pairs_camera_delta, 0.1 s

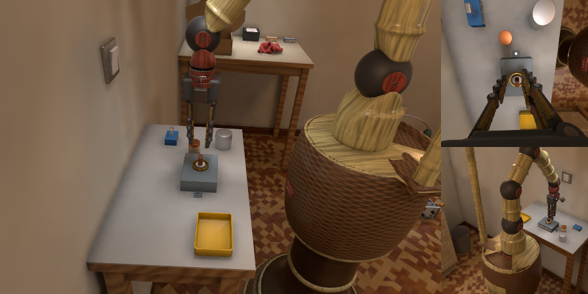R -59 -27 846, -7 83 56, 100 6 3, 32. Camera 566, 6 -83 -55

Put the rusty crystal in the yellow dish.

position x=+5 y=+18 z=-17 rotation rx=-0.5 ry=+0.0 rz=-0.1
